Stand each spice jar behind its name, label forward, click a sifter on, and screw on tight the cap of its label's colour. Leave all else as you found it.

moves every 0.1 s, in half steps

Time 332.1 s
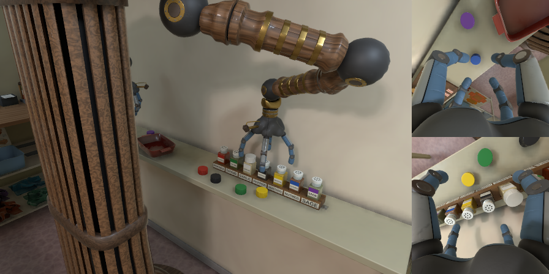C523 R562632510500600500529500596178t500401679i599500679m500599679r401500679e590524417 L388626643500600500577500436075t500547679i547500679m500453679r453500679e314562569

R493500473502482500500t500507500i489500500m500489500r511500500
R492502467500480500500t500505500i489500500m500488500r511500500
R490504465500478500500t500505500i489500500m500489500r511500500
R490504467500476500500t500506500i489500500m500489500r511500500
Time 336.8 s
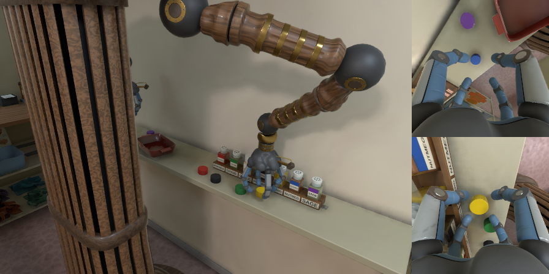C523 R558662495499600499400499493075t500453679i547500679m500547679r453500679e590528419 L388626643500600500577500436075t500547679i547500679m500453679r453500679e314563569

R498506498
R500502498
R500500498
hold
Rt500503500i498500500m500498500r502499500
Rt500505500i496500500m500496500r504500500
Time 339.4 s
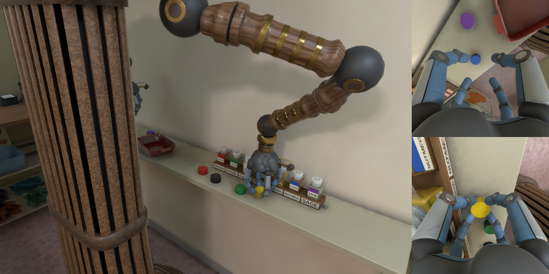C523 R558663495500600499400500493040t500472678i528500677m501532678r468500678e589529419 L388626643500600500577500436075t500547679i547500679m500453679r453500679e314563569

R498490498
R498474498
R502448500
R504424500500496500500
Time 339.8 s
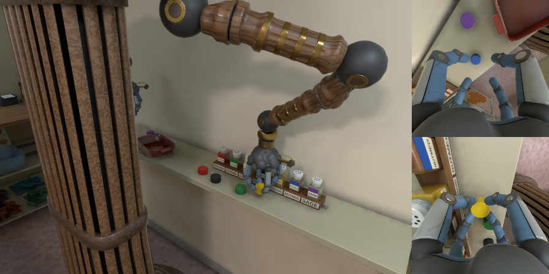C523 R558656495500600500400500493040t500473678i528500677m501532678r468500678e590524418 L388626643500600500577500436075t500547679i547500679m500453679r453500679e314563569

R511410505500484500500
R523408511500472500500
R538416521500454502500
R551430528500440502500
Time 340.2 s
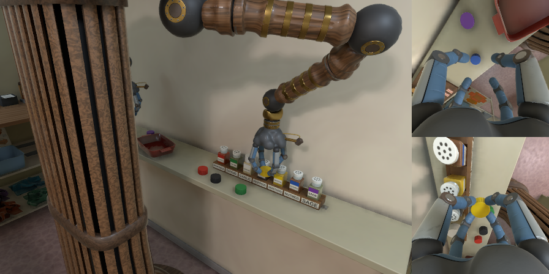C523 R563637498500600500404500471040t500473678i528500677m501532678r468500678e595503422 L388626643500600500577500436075t500547679i547500679m500453679r453500679e314563569

R556456533500436500500
R557480531500436500500e507450543
R549494524500442500500e502496516
R540498519500452500500e499526492
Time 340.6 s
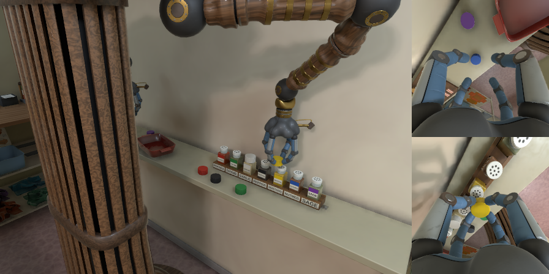C523 R575631505500600499428499430040t500473678i528500677m501532678r468500678e596492430 L388626643500600500577500436075t500547679i547500679m500453679r453500679e314563569

R525500509502470500500e498530486 Le501500504
R512500503502486500500e499522488
Re500512496
hold
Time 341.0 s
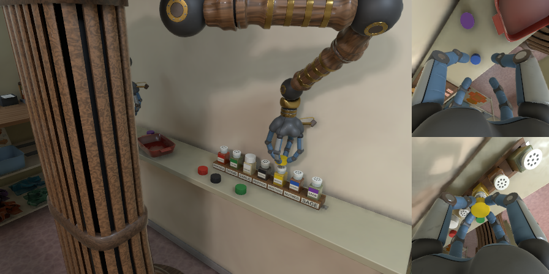C523 R579631507499600500440499420040t500473678i528500677m501532678r468500678e596496427 L388626643500600500577500436075t500547679i547500679m500453679r453500679e314562569

R498498498500500498500i483500492m500480491r520499491
hold
hold
hold
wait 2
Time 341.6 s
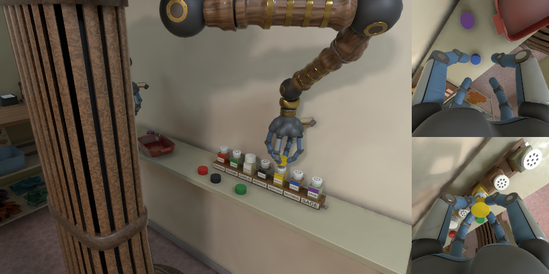C523 R579631507500600500440500420040t500472678i528500678m501532678r468500678e596496427 L388626643500600500577500436075t500547679i547500679m500453679r453500679e314562569

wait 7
R500504498
R502508498
R504512499
R506518499
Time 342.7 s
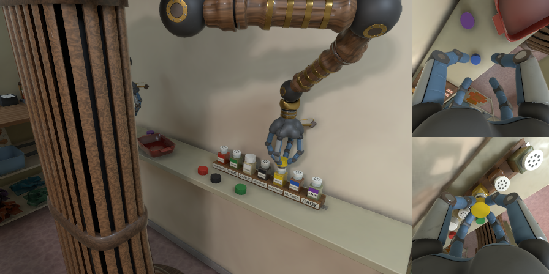C523 R579633507500600500440500420040t500472678i528500678m501532678r468500678e596498427 L388626643500600500577500436075t500547679i547500679m500453679r453500679e314562569

R504522499
R500522498
R498522498
R498520498
